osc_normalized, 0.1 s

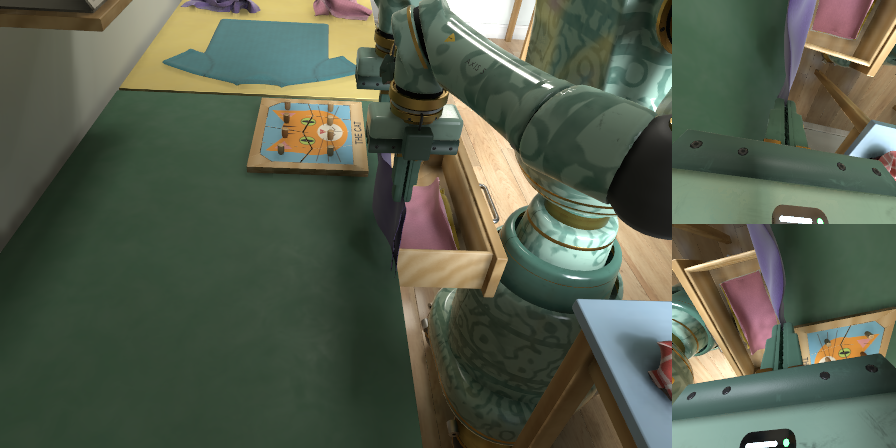R 424 49 904, 1 1 -100, 100 -4 1, 2. L 427 217 901, 0 1 -100, -100 3 0, 2. Base. Camera 577 760 1307, -9 -76 -65, -100 7 5

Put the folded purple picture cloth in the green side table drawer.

[-0.044, -0.050, -0.011, 0.000, 0.000, 0.000, 0.92, -0.033, -0.056, -0.005, 0.000, 0.000, 0.000, 0.92, 0.000, 0.000, 0.000]
